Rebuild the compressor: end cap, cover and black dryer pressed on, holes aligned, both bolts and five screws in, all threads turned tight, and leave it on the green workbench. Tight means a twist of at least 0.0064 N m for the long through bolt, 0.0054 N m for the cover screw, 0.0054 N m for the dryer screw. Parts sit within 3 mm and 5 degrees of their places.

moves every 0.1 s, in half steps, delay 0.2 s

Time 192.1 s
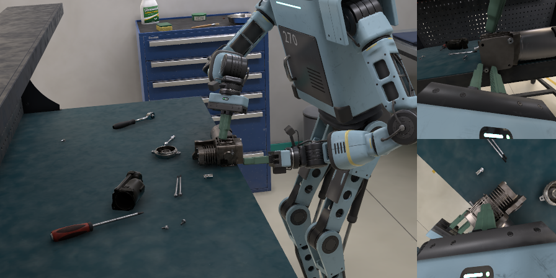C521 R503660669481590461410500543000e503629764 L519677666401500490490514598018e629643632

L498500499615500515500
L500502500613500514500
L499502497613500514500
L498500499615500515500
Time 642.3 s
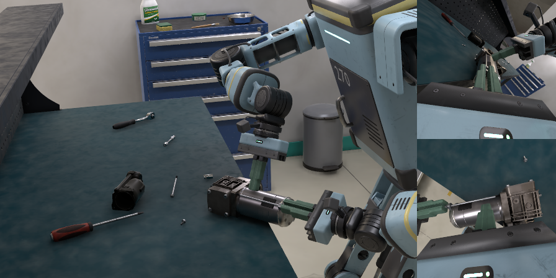C521 R521661579475590465419500558000e511605671 L539662562419498558554459574006e624619481

L496504495575502449500
L496504495591502438500
L497504498587502440500
L498504499555500463500
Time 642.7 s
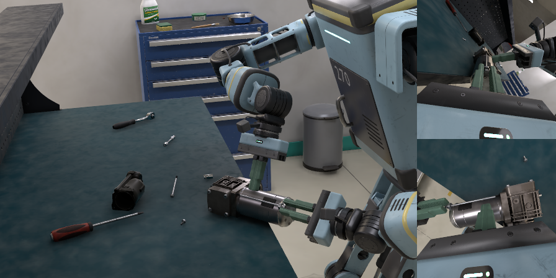C521 R521661579475590465419500558000e511605671 L539663561419498559536420548013e622618480

L498500499515500490486
L498498499465500523500
L500498500426498549500
L500498500410498561500
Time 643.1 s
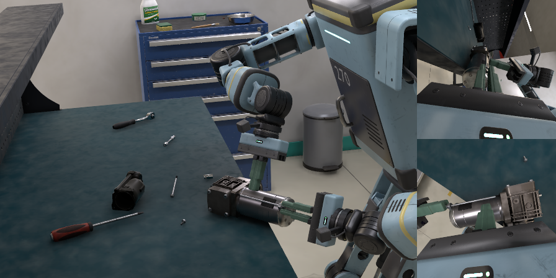C521 R521661579475590465419500558000e511605671 L539663561419498559524408531006e621618480

L500498500413498560500
L500500500444500539500
L498500499485500510510
L498502496535500477507
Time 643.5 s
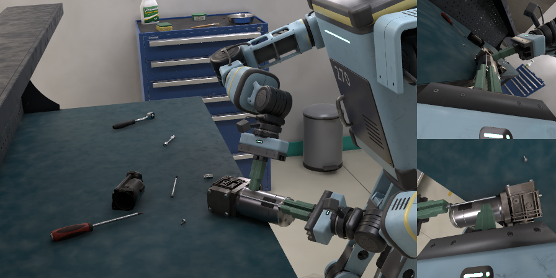C521 R521661579475590465419500558000e511605671 L539663562419498559555462575006e625620481

L498504496574500451500
L495504497591502438500
L497504498587502440500
L498504499555502463500
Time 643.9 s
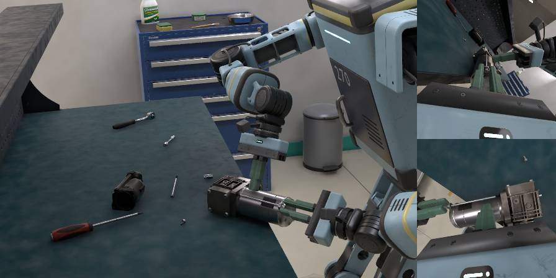C521 R521661579475590465419500558000e511605671 L539663561419498558536420547013e622619480

L498502499515500490486
L498498499465498523500
L500498500426498549500
L502498501410500561500
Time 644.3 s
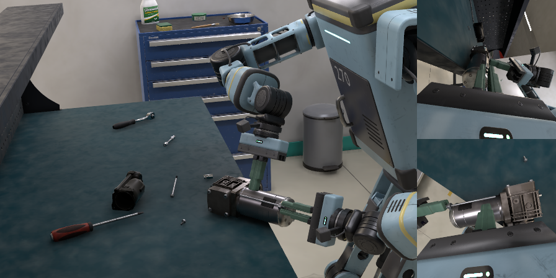C521 R521661579475590465419500558000e511605671 L538663561419498558529412537006e621618480

L502498501414500558500
L500500500448498536500
L498502499483498513500
L498502499496500502500
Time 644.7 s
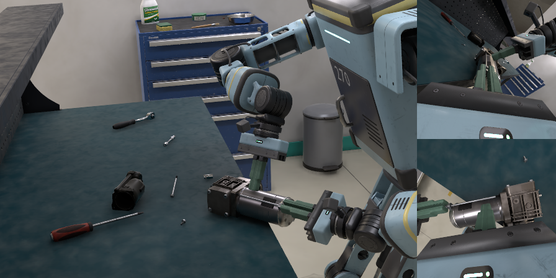C521 R521661579475590465419500558000e511605671 L539663562419498559554461574006e624620481

hold
L499502497506500494510
L498502496540500472507
L497502493572502450500
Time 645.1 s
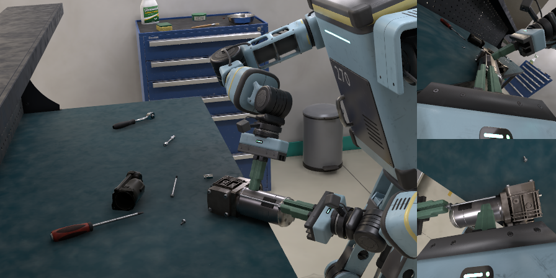C521 R521661579475590465419500558000e511605671 L539663562419498558555462575006e624620481

L496502495587502440500
L498504496584502441500
L498504499555502463500
L498502499515500490486
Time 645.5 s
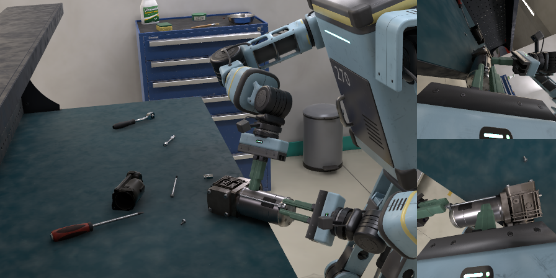C521 R521661579475590465419500558000e511605671 L539663561419499559526410534013e621618480

L500500500465498523500
L500498500426498549500
L501498503410500561500
L501500503413500560500
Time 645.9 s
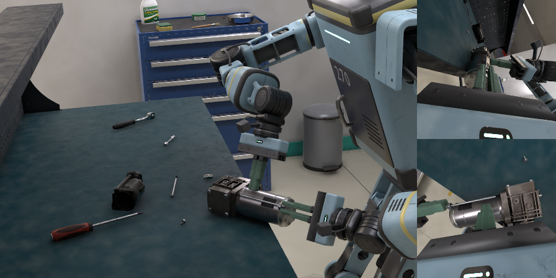C521 R521661579475590465419500558000e511605671 L539663561419499559538423551006e622618480

L500500500445498537500
L498502499485500510510
L498504496535500477507
L496504495574500451500
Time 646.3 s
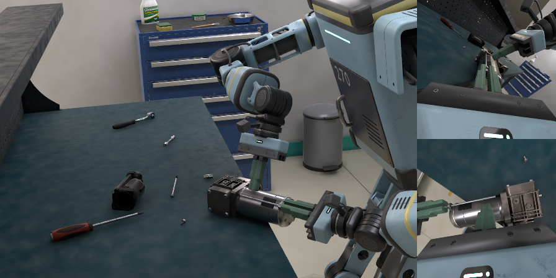C521 R521661579475590465419500558000e511605671 L539662562419499559555462575013e624619481

L495504497590502439500
L497504498587502440500
L498502499554502460500
L498500499513500489486
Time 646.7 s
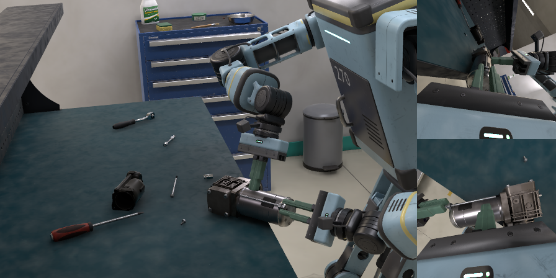C521 R521661579475590465419500558000e511605671 L538663561419498559532414541013e621618480

L500500500465498523500
L500498500428498550500
L502498501412500562500
L502498501414500558500
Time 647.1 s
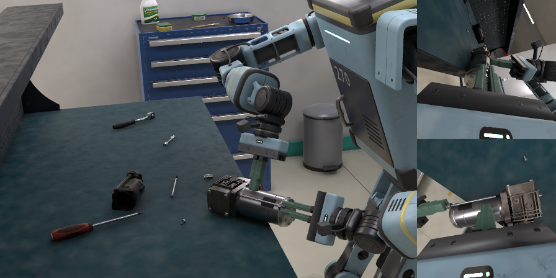C521 R521661579475590465419500558000e511605671 L539663561419499558533417544006e621618480

L500500500445500537500
L498502499484500511510
L498504496533500476507
L496504495575500449500
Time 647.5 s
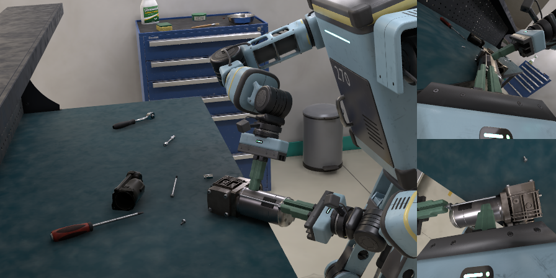C521 R521661579475590465419500558000e511605671 L539662562419499559555462575010e624619481

L495504497590502439500
L497504498586502442500
L498502499556500461500
L498500499516500489486
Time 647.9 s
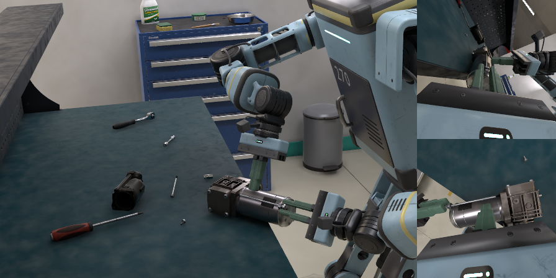C521 R521661579475590465419500558000e511605671 L538663561419498559532415541013e621618480

L500500500465500523500
L500498500425500551500
L502498501410498561500
L502498501414498558500
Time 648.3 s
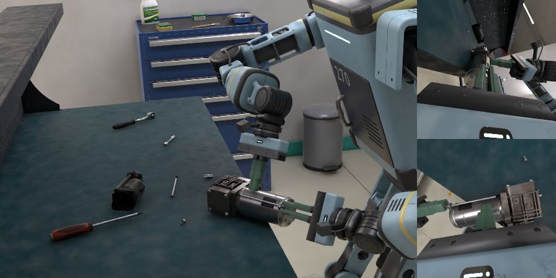C521 R521661579475590465419500558000e511605671 L539663561419499559538423551006e621618480

L500500500445500537500
L498502499485500510510
L498502496534500478507
L496504495574502451500
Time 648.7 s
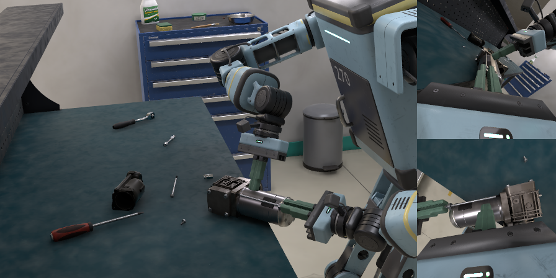C521 R521661579475590465419500558000e511605671 L539663562419499558554462575010e624619481

L496504495591502438500
L497504498587502440500
L498504499555500463500
L498502499515500490486
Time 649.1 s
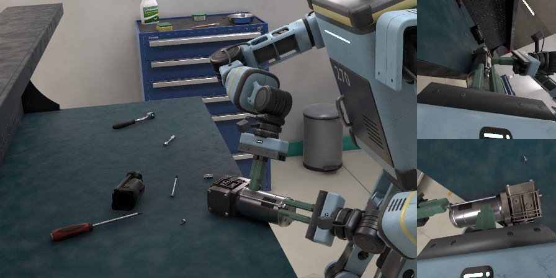C521 R521661579475590465419500558000e511605671 L538663561419499559531414541013e621618480

L500500500466500522500
L500498500426498549500
L499498502410498561500
L501498503414500558500
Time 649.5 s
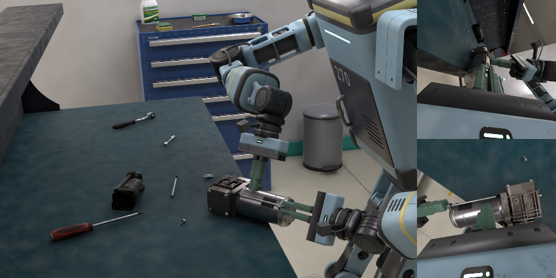C521 R521661579475590465419500558000e511605671 L539663561419499559538423551006e621618480

L500500500445500537500
hold
hold
L498502499500500500500
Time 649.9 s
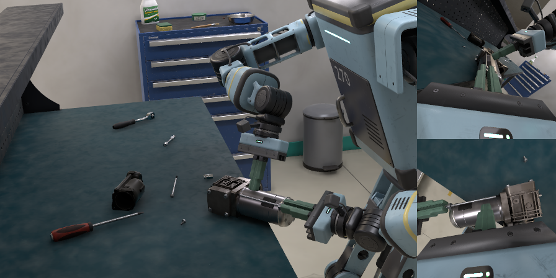C521 R521661579475590465419500558000e511605671 L539663562419499559555463575006e624619481

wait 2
L498502496539500474510
L496504495577502448507
L496504495591502438500
L496504495586502442500
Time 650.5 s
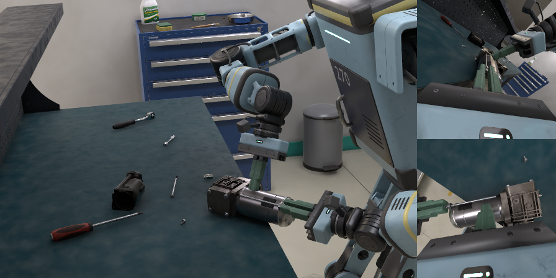C521 R521661579475590465419500558000e511605671 L539663561419499559548442565016e622618480

L497502498555500463500
L498500499513500489486
L500500500465500523500
L500498500428498550500
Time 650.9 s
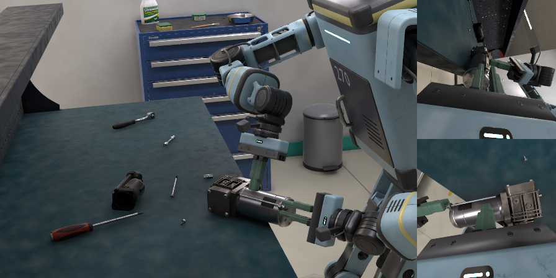C521 R521661579475590465419500558000e511605671 L538663561419498559522406527013e620618480

L502498501410498561500
L502500501413498560500
L500502500445500537500
L498502499485500510510
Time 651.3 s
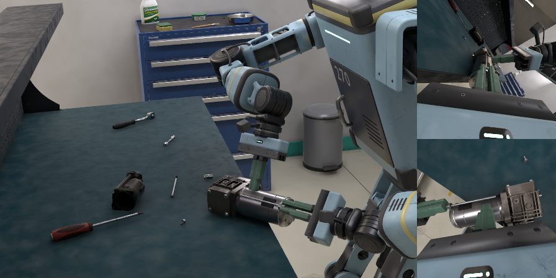C521 R521661579475590465419500558000e511605671 L539662561419498559550446568006e623619481

L498504496533500476507
L496504495573502448500
L495504497590502439500
L497504498586502442500
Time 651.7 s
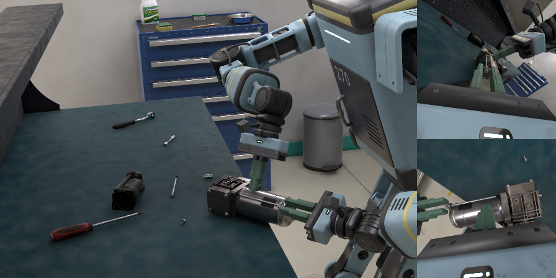C521 R521661579475590465419500558000e511605671 L539663561419499559549442566013e622618480

L498504499556500461500
L499502497516500489486
L500498500465500523500
L500498500425498551500
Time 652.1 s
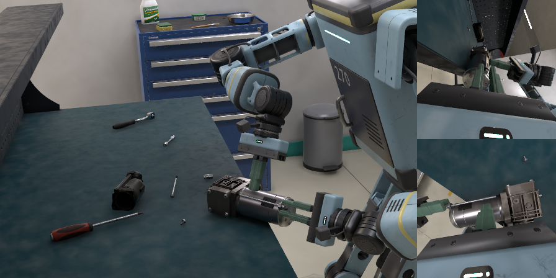C521 R521661579475590465419500558000e511605671 L538663561419498559521406527008e620618480

L500498500410498561500
L502500501414498558500
L500500500445500537500
L498502499485500510510
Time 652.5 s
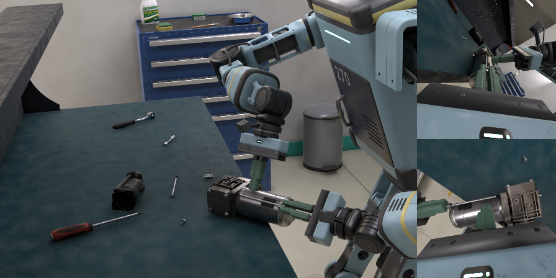C521 R521661579475590465419500558000e511605671 L539663561419498559547438563006e622618480

L498504496535500477507
L498504496575502449500
L495502497590502439500
L495504497584502441500
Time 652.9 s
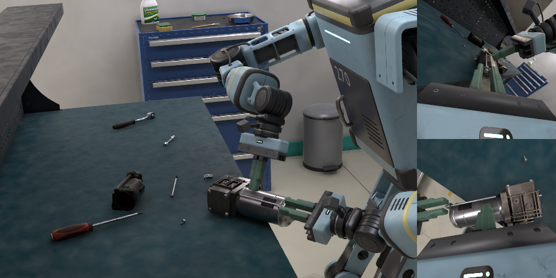C521 R521661579475590465419500558000e511605671 L539663561419498559549442565013e622618480

L498504499555502463500
L498502499516500489486
L500500500466498522500
L500498500426498549500
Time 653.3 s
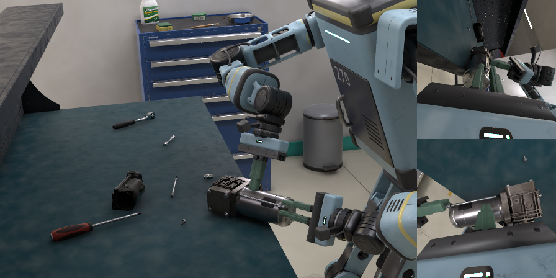C521 R521661579475590465419500558000e511605671 L538663561419498559522406527008e620618480

L502498501410498561500
L502500501413498560500
L500500500444500539500
L498502499485500510510
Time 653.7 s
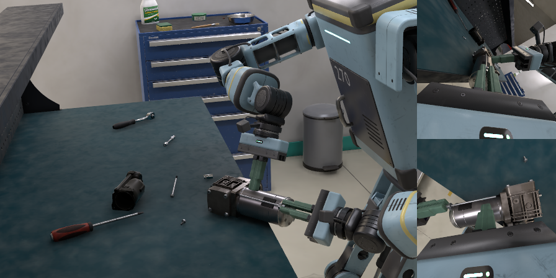C521 R521661579475590465419500558000e511605671 L539663562419498559550446567006e623619481

L498504496535500477507
L498504496575502449500
L495502497590502439500
L495504497585502439500
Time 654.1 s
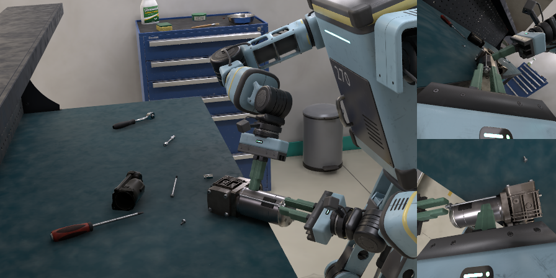C521 R521661579475590465419500558000e511605671 L539663561419498559549442566013e622619480

L498504496556502461500
L499502497515500490486
L500500500465498523500
L501500503426498549500
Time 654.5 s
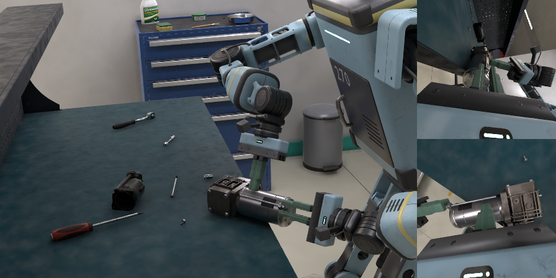C521 R521661579475590465419500558000e511605671 L538663561419498559522406526008e619618480

L501500503410498561500
L501500503414498558500
L499502502445500537500
L498504499478500513500
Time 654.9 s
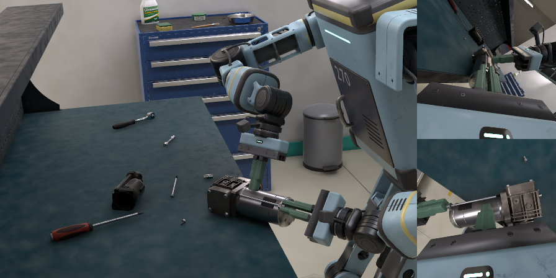C521 R521661579475590465419500558000e511605671 L539662561419498558550445567006e623619481

L498504499
hold
L498504499506500494510
L498506496538500471507
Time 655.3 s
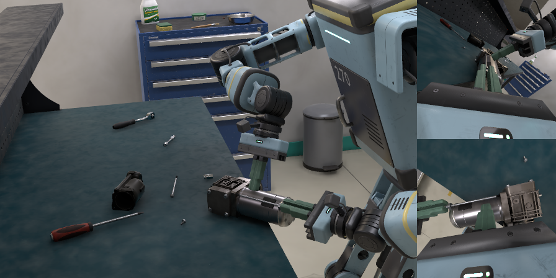C521 R521661579475590465419500558000e511605671 L539662562419498559555463575006e623619481

L496506495572500450500
R499520502 L498504496587502440500
L497504498583502443500
L497502498553500462500
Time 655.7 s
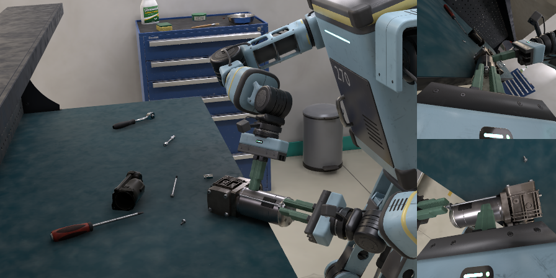C521 R521661579475590465419500558000e511605671 L539663561419498558544433560013e622619480

L498502499513500489486
L500500500465500523500
L502500501426500549500
L502500501410498561500
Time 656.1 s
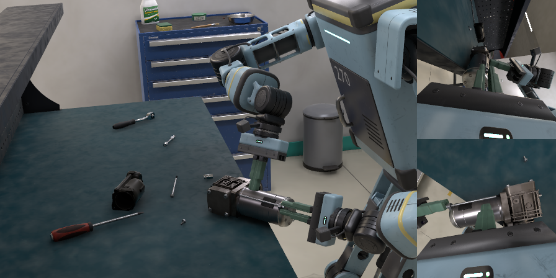C521 R521661579475590465419500558000e511605671 L538663561419499558522407528007e620618480

R499522502 L502500501413498560500
L500502500442500538500
L500504500482500510510
L498504496532500477507
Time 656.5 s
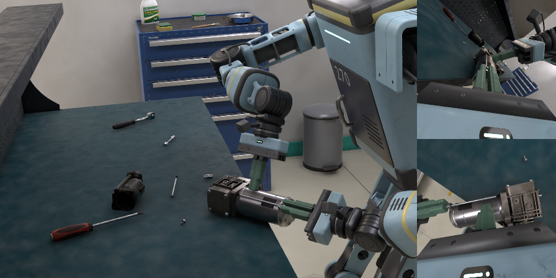C521 R521661579475590465419500558000e511605671 L539662562419499558554458574006e623619481

L496504495572502450500
L495504497590502439500
L497506498586500442500
L498504499556500461500
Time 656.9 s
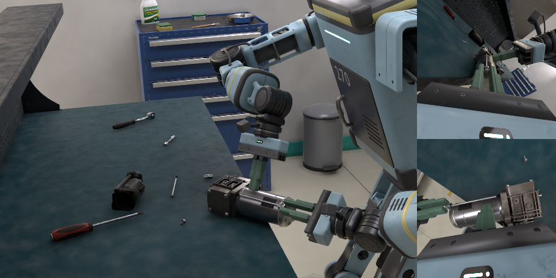C521 R521661579475590465419500558000e511605671 L539663561419499559545434561013e622618480

L499502497516500489486
L500498500465500523500
L500498500425500551500
L502500501410500561500
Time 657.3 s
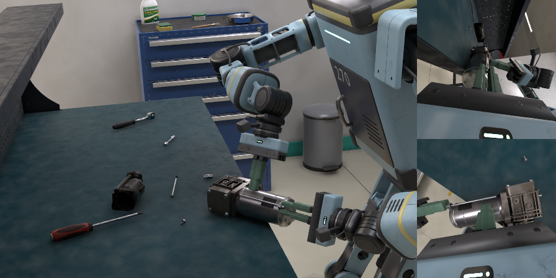C521 R521661579475590465419500558000e511605671 L538663561419499558521406527007e620618480

L502500501414498558500
L500502500445498537500
L498502499485500510510
L498504496533500476507
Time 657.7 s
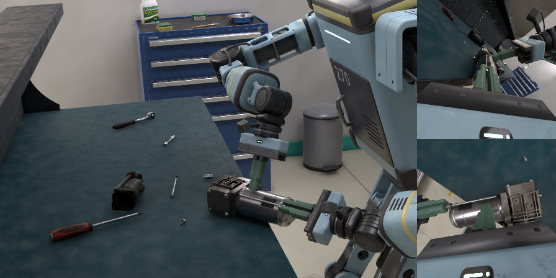C521 R521661579475590465419500558000e511605671 L539663562419499558554459574006e623619481

L498504496572500450500
L498504496590502439500
L497504498587502440500
L497504498556500461500
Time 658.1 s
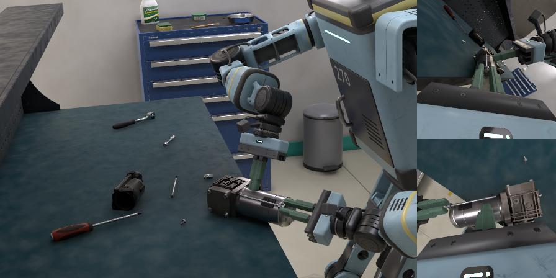C521 R521661579475590465419500558000e511605671 L539663561419499558545435561013e622618480

L498502499515500490486
L500500500465500523500
L500498500426500549500
L499500502410498561500
